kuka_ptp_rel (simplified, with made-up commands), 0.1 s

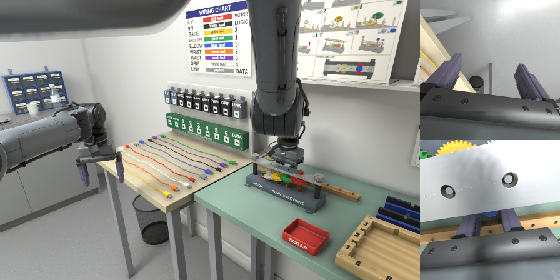R joints 20 10 29 53 3 -75 24, 469 -494 794, 0 0 -100, 84 54 0, 36. L joints 11 -4 -17 80 2 -92 16, 481 108 876, 0 0 -100, 0 100 0, 94. Torso joints 588. Base. Camera -295 -109 1261, 93 -15 -35, -18 -98 -5

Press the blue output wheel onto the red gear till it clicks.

R: GRIP(0.0)
